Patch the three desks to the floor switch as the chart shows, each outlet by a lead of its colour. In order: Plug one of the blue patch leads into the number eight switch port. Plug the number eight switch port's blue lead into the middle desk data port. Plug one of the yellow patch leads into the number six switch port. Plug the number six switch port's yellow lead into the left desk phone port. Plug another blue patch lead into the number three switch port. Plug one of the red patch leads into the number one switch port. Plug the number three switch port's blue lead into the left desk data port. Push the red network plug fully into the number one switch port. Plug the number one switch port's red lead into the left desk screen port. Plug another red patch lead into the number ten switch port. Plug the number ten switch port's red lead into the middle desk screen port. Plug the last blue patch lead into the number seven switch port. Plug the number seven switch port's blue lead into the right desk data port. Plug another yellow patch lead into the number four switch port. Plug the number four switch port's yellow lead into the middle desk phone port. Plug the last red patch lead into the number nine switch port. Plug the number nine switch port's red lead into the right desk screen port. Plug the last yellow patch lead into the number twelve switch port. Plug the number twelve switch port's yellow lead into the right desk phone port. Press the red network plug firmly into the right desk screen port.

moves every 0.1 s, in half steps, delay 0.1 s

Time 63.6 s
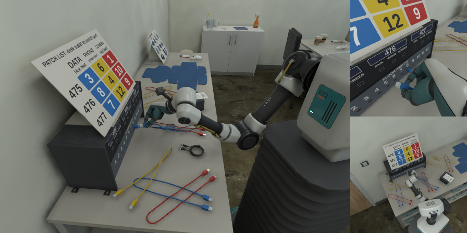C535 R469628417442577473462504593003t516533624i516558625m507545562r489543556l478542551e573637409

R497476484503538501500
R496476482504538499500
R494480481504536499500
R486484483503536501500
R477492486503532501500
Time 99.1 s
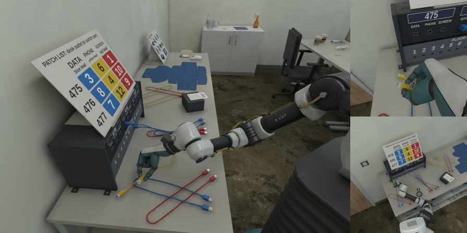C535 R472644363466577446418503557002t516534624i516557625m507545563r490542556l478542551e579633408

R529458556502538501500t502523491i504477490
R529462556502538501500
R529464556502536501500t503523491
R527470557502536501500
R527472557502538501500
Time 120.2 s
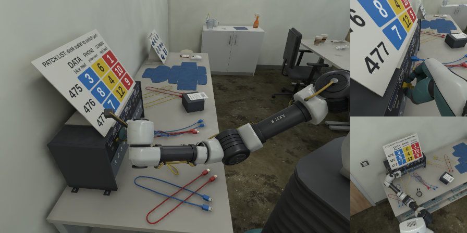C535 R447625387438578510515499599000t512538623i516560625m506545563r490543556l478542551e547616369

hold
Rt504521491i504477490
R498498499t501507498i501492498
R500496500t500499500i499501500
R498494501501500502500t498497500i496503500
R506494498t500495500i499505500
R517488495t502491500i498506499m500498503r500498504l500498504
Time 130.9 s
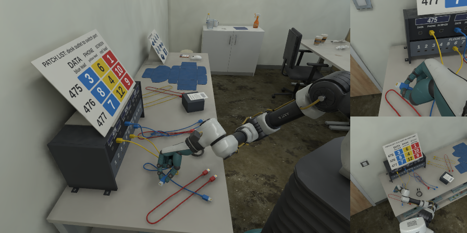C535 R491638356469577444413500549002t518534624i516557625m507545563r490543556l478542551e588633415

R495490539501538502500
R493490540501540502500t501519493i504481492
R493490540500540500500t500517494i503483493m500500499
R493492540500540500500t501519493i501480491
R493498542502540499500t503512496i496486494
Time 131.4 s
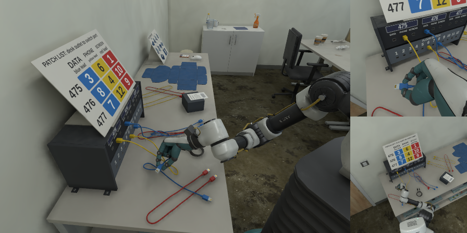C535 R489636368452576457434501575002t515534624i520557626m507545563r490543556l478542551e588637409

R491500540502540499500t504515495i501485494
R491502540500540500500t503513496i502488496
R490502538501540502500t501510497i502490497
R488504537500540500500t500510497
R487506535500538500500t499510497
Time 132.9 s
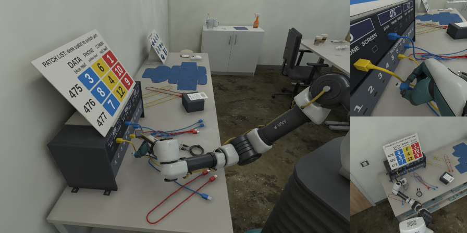C535 R461650393436577506508499600003t517533624i516557625m507545562r490543556l478542551e567634383

R477494500t500517494i503482493
Rt500511497i499489496
hold
Rt503511497i499488495
hold
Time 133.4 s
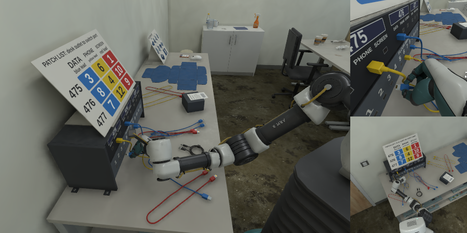C535 R456649393436576505507499600003t514533624i517556626m507545562r490543556l478542551e562631381

hold
R500496500498502501500
R494494502496510501500
R490492501492518502500
R489494499491522505500
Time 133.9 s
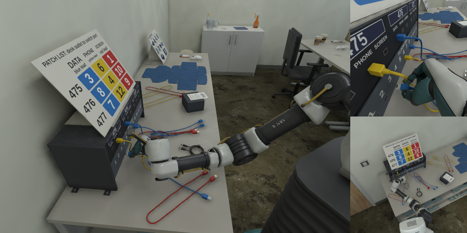C535 R455649394436576507512501599003t514532624i516556625m507545562r490543556l478542551e561630380

R491494498491522505500
R492496500494514502500
R492496500498506501500
R494496502
R496496499
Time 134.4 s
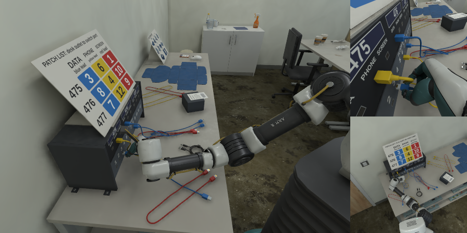C535 R452649394435575511524507597003t514532624i516556625m507545562r490543556l478542551e556625375

Rt502513496i502487495
R498496501t503516495i503485494
Rt503513496i502487495
Rt503516495i503485494
Rt504518494i503483493
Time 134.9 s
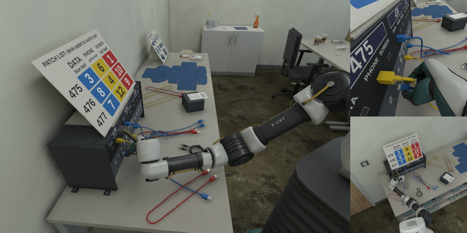C535 R451649394435575511524507597003t513533624i516556625m507545562r490543556l478542551e555625375

Rt504523492i504478491m500500501
R494498500500504500500t505529488i505472486
R487500498500506500500t505531487i505470484
R482498497500506500500
R482500497500506500500
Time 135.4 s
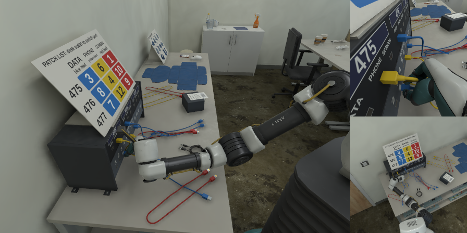C535 R450649394436575513527507596001t512534624i516556626m507545563r490543556l478542551e553623373

R480500497
R478502496499502502500
R478502496
R478502496500500500500
hold
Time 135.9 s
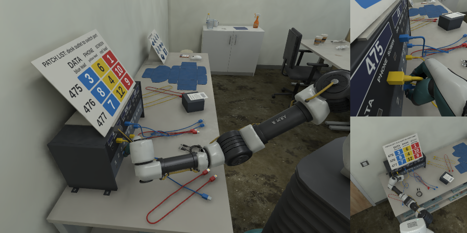C535 R448649394436575515530507595000t507537622i516557626m507545563r490543556l478542551e550619370

R482500497
R489500499501496502500
R496500499501494502500
hold
hold
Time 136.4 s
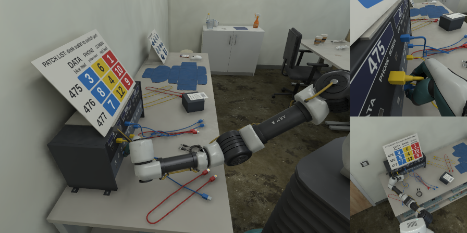C535 R448649394436576514529507595000t507537622i516557626m507545563r490543556l478542551e550619370

R493500498
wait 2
R498498499t511525490i506470485l500500501
R502496499500498500500t509513496i502484493m500498503r500499504
R512498499504488499500t508497501i500502499m500497506r500496505l501498504
R524502497508476498500t508494502i500506500m500499509r500498508l501498507
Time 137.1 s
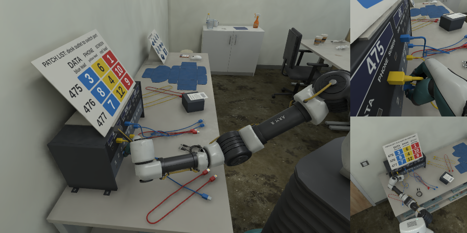C535 R448648394436576514529507596000t507536623i516557626m507545564r490543557l478542551e551620371

R533504499510470497500t507495502i499506500m500500507r500499506
R533500499508470498500t504496501i499505500r500500504
R523498500506480498500t501499500m499500502r500500502l500500502
Rt499500500
Rm500500501
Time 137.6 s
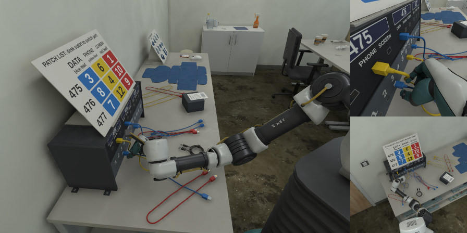C535 R454650393436577505508500600009t516530625i515564625m507543573r490540565l479539558e560630380

Rt499506500i500496500
hold
Rt500506499i500496500
Rt500505500i501496500
Rt500504500i501496500
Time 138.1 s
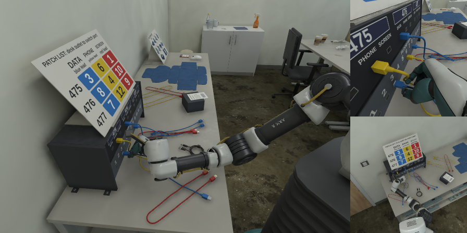C535 R454650393436577505507500600001t515535624i516560625m507543574r490540566l478539559e561630380

Rt500499500i501496500
Ri500495500
Rt500505499i500496499
Rt501514496i501490496m500500498r500500498l500500498
Rt501515496i502490496m500500497r500500497l501500497
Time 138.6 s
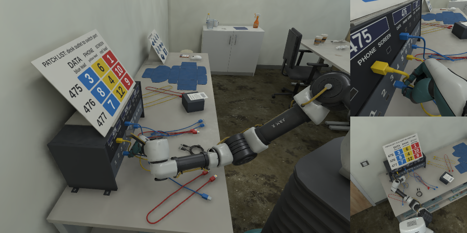C535 R454650393436577505507500600000t515536625i516555626m507543574r490540566l478539559e561630380

Ri502489496m500500497
Rt501513496m500500497r500500497l501501498
Rt501514495i502487495m500500497r500500497l500500498
Rm500500497l500500498
Rt501515495i502486495m500500497r500500497l500500498
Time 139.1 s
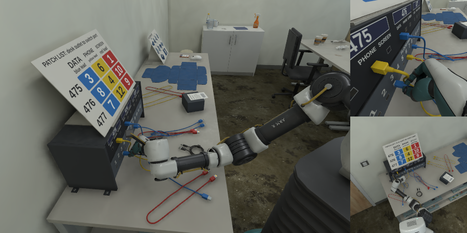C535 R454650393436577505507500600000t515540624i516556625m507544569r490540561l479540555e561630380

Rm500500497l500501498
R504494499t502516494i503485494m500500497r500501497l500501498
Rt502517494i503484494m500500497l500501498
R501494498i503483493m500500497
R496494495t502518493m500501498r500501499l500501499
R492494494500502500500i503482493
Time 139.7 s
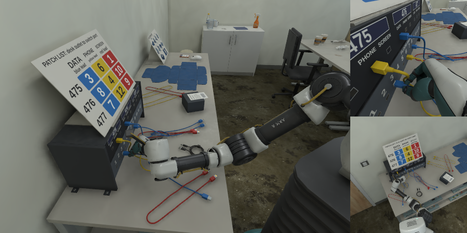C535 R454650393436577505507500600000t515540624i516556626m507544564r490541557l478541552e561630380

R490496495500504500500t502519492i503480492m500501499r499501499
R486496496501506502500t503522491i504478490r499501499
R484496496501506502500t504524490i505475489
R484496494499504502500t505525489i505473488r500501499
R484496494499504502500i505473487
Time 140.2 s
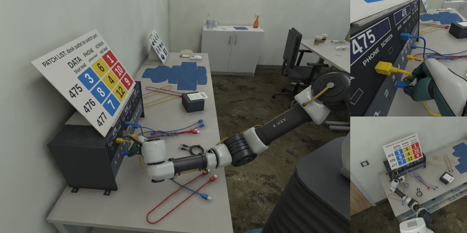C535 R453650393437577508512499599000t512542624i516557626m507545563r490542556l478542551e558628377

R484496494
hold
R484494496
R485494498
R485496498
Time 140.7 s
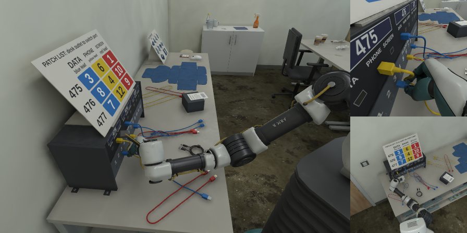C535 R452650393437577509515500599000t511543623i516558626m507545563r490543556l478542551e556626375

R485498500
R485498498
R484498496
R488496495501496502500
R495496497501492502500
R498496499501492502500
R498496499
hold
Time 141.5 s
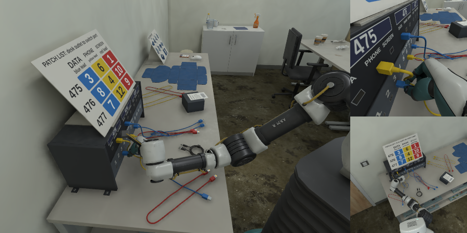C535 R452650393436577508512500599000t512542624i516558626m507545563r490543556l478542551e558627377

hold
R499496498t505521491i504476489m500500501r500500501
R502496499500500500500t504507496i502488495m500500502r500499504l500500502
R502494499t503490500i499504499m500499506r500498508l501497505
R504492499t502485501i498509500m499499509r500499506l501496506
R513488496t502485501i499511500l501498506
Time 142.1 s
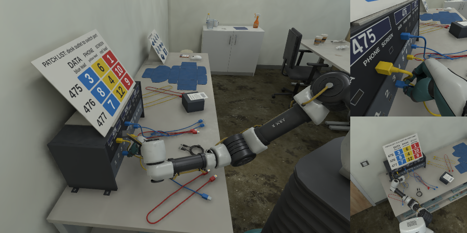C535 R453650393437577508512500599000t513539623i516557625m507545565r490541560l478541553e558628377

R527484494t500491500i499508500m500500505r500500502
R544474494t500498500i500503500m500500502r500500502
R557464494
R568462491502496493500i500499500m500500501r500499501
R571468486507492481500r500499501
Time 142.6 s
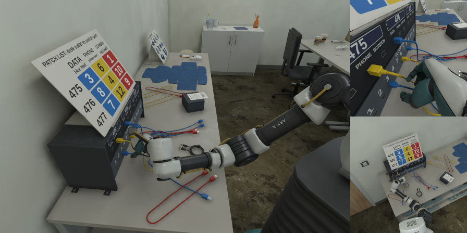C535 R460645392436577507511500599015t515526624i515568625m506544573r490541565l479539559e563632380

R558482485511488472500
R539496484511486468500
R523504487511486472500
R516504491508490479500
R513502494506494484500
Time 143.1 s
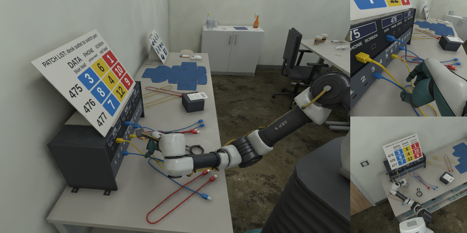C535 R473643389453588508500491600014t515527624i515567625m506544574r490540566l479539559e567634381

R509498495503496489500
hold
hold
hold
B498502499
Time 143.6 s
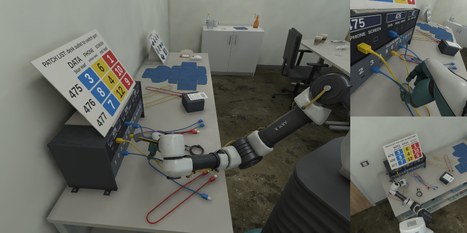C535 R475643388460591509496488599014t515527624i515567625m506544574r490540566l479539559e566634379

B494510494
B487521488
B481531482
B476538478
B474543476
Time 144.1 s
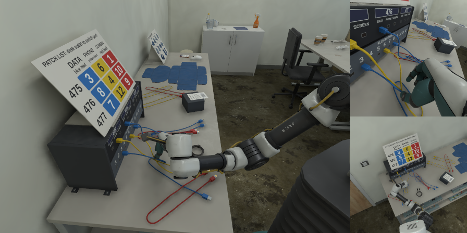C535 R484644389461591510499488599014t515527624i515567625m506544574r490540566l479539559e576634377

B473545475
B474542476
B477538478
B481531482
B487521487
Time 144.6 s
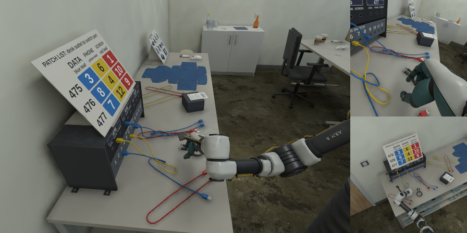C535 R514643389461591514508488599014t515527624i515567625m506544574r490540566l479539559e603634370

B493511493
hold
hold
hold
hold
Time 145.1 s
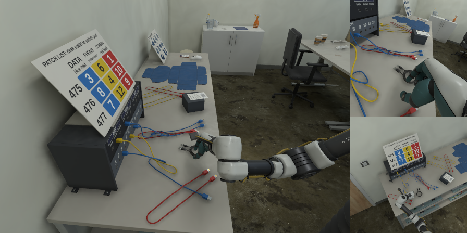C535 R520644389462591515511488599014t515527624i515567625m506544574r490540566l479539559e610634368

hold
hold
hold
hold
hold
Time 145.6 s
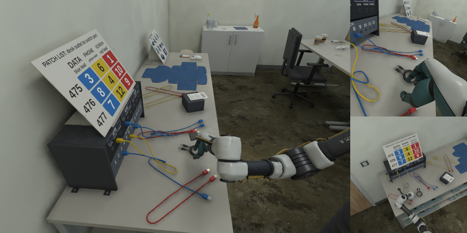C535 R521643389462591515511488599014t515527624i515567625m506544574r490540566l479539559e610634367

hold
R503496497501496493500
R504496494504492485500
R503496492504490476500
R505496491506486469500
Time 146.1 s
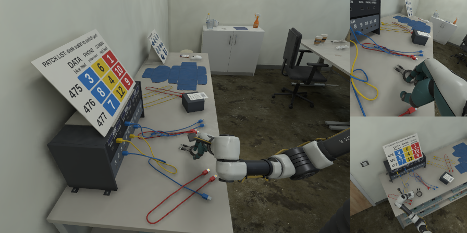C535 R521644389466593515507487599014t515527624i515567625m506544574r490540566l479539559e609633367

R505498491507484466500
R505498491507484466500
R507498492507484466500
R507498492507484466500
R507498490507484466500
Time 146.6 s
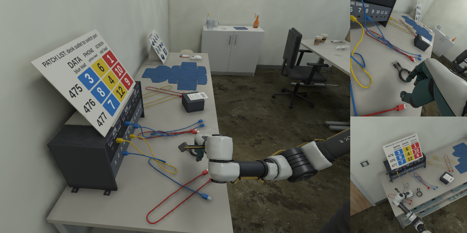C535 R522644387492598517490482598014t515527624i515567625m506544574r490540566l479539559e603630362

R507498490507484466500
R507498490507484466500
R507500492505484467500
R507498492505484467500
R509500491507484466500
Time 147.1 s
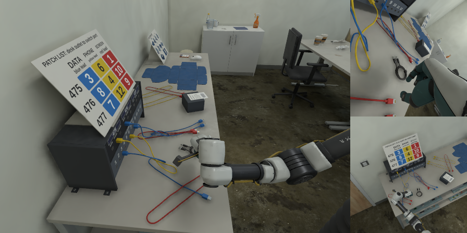C535 R525645385519595524470483594014t515527624i515567625m506544574r490540566l479539559e599627358

R509502491507484466500
R509504491507484466500
R507504492505484467500
R507506492505484467500
R509512491505484467500
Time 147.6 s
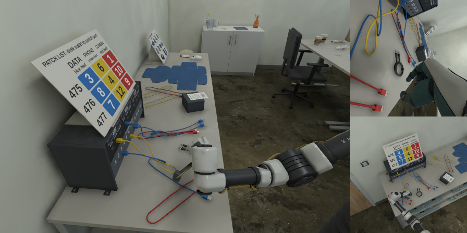C535 R527646384543584533453490588014t515527624i515567625m506544574r490540566l479539559e596624354

R509520491506486469500
R507530492505488473500
R506538495502492481500
R505536498501496493500
R504528498
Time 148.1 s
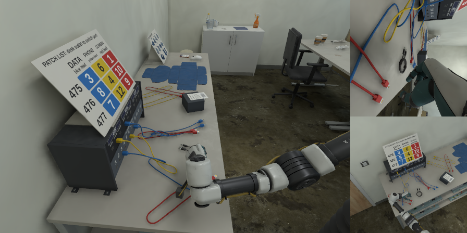C535 R529652383558570542442500581014t515527624i515567625m506544574r490540566l479539559e594622350

hold
R502502499
hold
hold
hold
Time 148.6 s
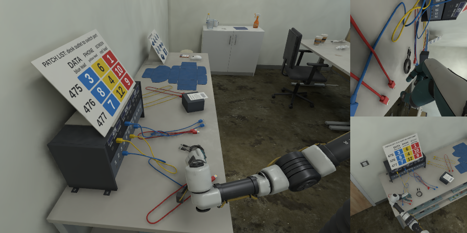C535 R529657383558569542441500581014t515527624i515567625m506544574r490540566l479539559e595622349

R508510503
R511528506501498502500
R512540508
R510542507
R506532504500498500500t500505499i500495499m500500499
R504520500t500505500i500496500m500499500
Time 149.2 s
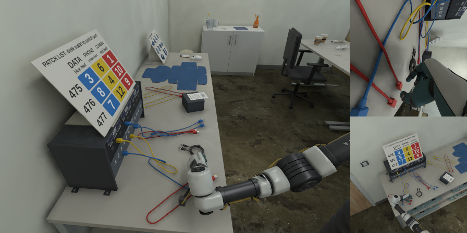C535 R531664384558570543441499581014t515527624i515567625m506544574r490540566l479539559e597624350

R504508498i500496500
R504502498t500503500i500497500m500500501
Rt499504500i500496500
R502498499t500504500i500496500
Rt500504500i500496500
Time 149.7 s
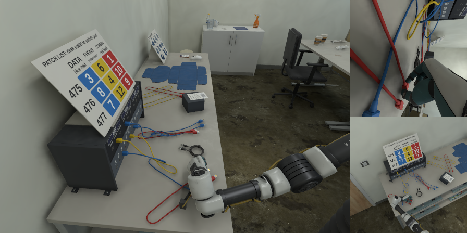C535 R531668384557570543440499580005t515533624i515561625m506543574r490540566l479539559e597625350

Rt501502499i501498499
Rt501508497i501492497m500500498r500500499l500500499
R504494498t502516494i503484494m500500497r500500497l500500497
R504490498t503523491i504478491m500500497l501500497
R504474498t502519493i503482493m500500497r500500497
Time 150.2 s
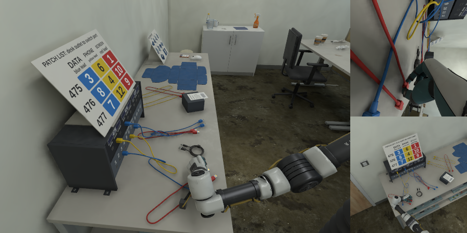C535 R531668384557570543440499580001t515535624i516559625m507544573r490540564l479539558e597625350

R503456501t501511496i501489496m500500497r500500497l501501497
R498444501500492500500t501509497i501492497m500500497
R491444504498478501500m500500497r500500497l500500498
R485452507498466501500m500500497r500501497l500500498
R484464507500462500500m500500497l500500498
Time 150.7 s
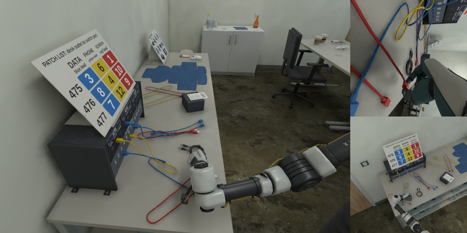C535 R530658385554570547435500576001t515535624i516559625m507544568r490540560l479540554e599626352

R484472507500460500500
R485478507500460500500m500500497r500501498l500501499
R487478506500460500500
R489480505500460500500
R488478503501460502500m500501498r499501499l500501499
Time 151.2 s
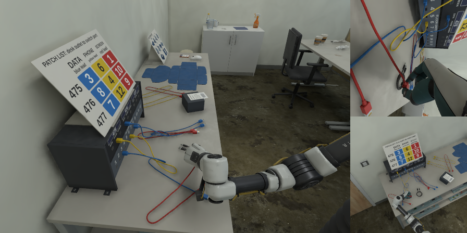C535 R524652387535570562413500549002t515535624i516559625m507544564r490541557l479541552e606632357

R488478503501460502500
R488478503500460500500
R490480502500460500500
R492478502498460501500
R491478500498462501500
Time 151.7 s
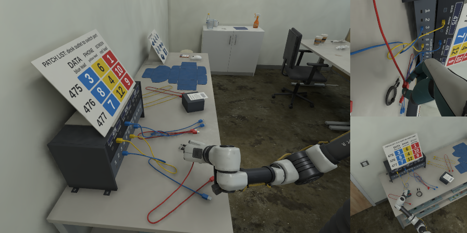C535 R520647389511570571401500515002t515535624i516559625m507545562r490542556l478542551e612636365

R491476500501462502500
R490478498501462502500
R489476496500460500500
R489476496500460500500
R489474496500460500500
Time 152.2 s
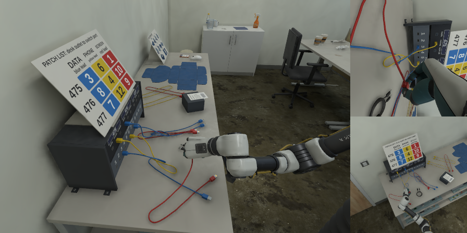C535 R516642389486570570402500481002t515535624i516559625m507545562r490542556l478542551e617636377

R487474495500460500500
R486472493500460500500r500501500
R488474492500460500500i502489497
R487472491500460500500t502512496i502487496
R487472491500460500500t502510497i502489497
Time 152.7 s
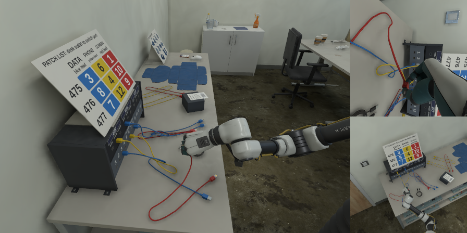C535 R511636387462570561415500448002t515535624i516559625m507545562r490543556l478542551e619631392

R490474492498464501500t502513496i502487495
R492476493498470501500t502515495i503485494
R495482494500478500500t501513496i502487495
R496486495500484500500t501510497i502490497
R498490496500490500500t501509497i501491497
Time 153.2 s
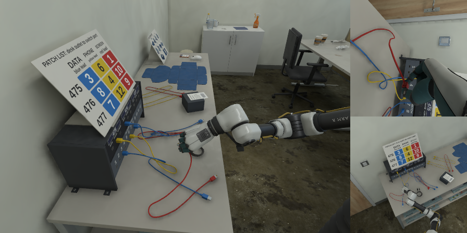C535 R508631385446570548433500425002t515535624i516559625m507545562r490543556l478542551e619621405

hold
hold
hold
hold
hold
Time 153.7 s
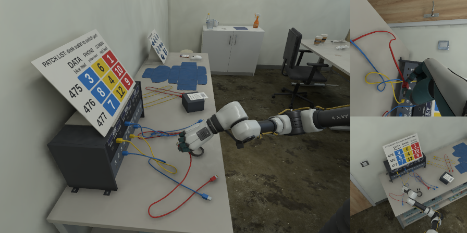C535 R507630385444570546437500423002t515535624i516559625m507545562r490543556l478542551e619619407

B500498502
B499493507
B498484516
B498475525
B497468532
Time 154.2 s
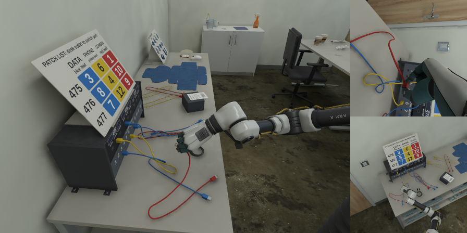C535 R505630383443569544439500421002t515535624i516559625m507545562r490543556l478542551e616619409

B497462538
B497458542
B497457543
B497457544
B497460541
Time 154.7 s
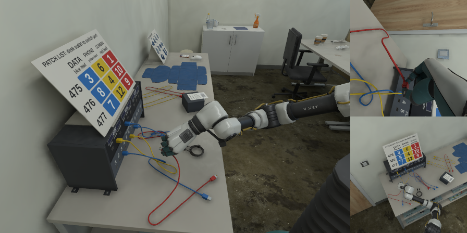C535 R490630379438570536450500413002t515535624i516559625m507545562r490543556l478542551e597619419

B497465536
B498471530
B498479522
B499487513
hold
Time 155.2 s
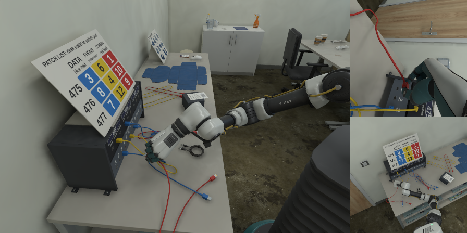C535 R477630371434570528462500408002t515535624i516559625m507545562r490543556l478542551e578620424

hold
hold
hold
hold
hold
